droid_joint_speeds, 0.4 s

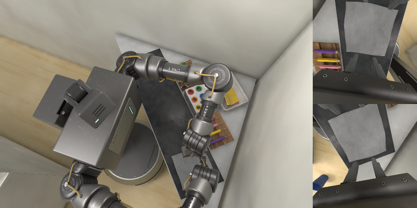R joints 111 10 -118 102 -63 15 60, 506 -92 922, 1 0 -100, 86 51 1, 40. L joints 107 3 -107 108 -69 11 136, 437 23 921, 0 0 -100, -86 -51 0, 40. Torso joints 692. Base. Camera 371 -145 1969, -16 32 -93, 95 32 -6

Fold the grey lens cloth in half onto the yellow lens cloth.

[-0.18, -0.06, -0.09, -0.12, 0.08, -0.12, -0.28, 0.64, -0.20, -0.05, -0.08, -0.04, 0.02, -0.20, 0.21, 0.64, 0.000, 0.000, 0.000, 0.000]
